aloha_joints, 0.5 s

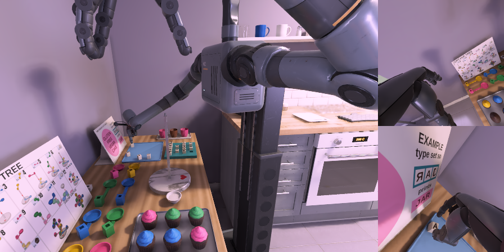R joints 16 57 -41 78 24 -79 118, 507 -536 55, 0 0 -100, 0 -100 0, 17, tips 17 23 123, 26 69 125, 6 44 75, -13 40 67. L joints -23 81 67 122 95 -97 20, 391 463 571, 0 0 -100, -100 0 0, 96, tips 17 13 122, 29 -106 123, 6 -107 125, -18 -107 121. Torso joints 791. Base. Camera 395 752 549, -21 -93 -31, -97 23 -3
[-0.405, 1.419, 1.164, 2.128, 1.654, -1.685, 0.352, 1.00, 0.017, 0.013, 0.122, 0.029, -0.106, 0.123, 0.006, -0.107, 0.125, -0.018, -0.107, 0.121, 0.286, 0.987, -0.715, 1.370, 0.427, -1.385, 2.058, 0.17, 0.017, 0.023, 0.123, 0.026, 0.069, 0.125, 0.006, 0.044, 0.075, -0.013, 0.040, 0.067, 0.791, 0.000, 0.000, 0.000]

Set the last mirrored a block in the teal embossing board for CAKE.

[-0.405, 1.418, 1.166, 2.129, 1.654, -1.686, 0.352, 1.00, 0.017, 0.013, 0.122, 0.029, -0.106, 0.123, 0.006, -0.107, 0.125, -0.018, -0.107, 0.121, 0.301, 0.937, -0.737, 1.289, 0.406, -1.351, 2.073, 0.04, 0.017, 0.031, 0.123, 0.024, 0.058, 0.125, 0.006, 0.044, 0.074, -0.013, 0.040, 0.066, 0.791, 0.000, 0.000, 0.000]
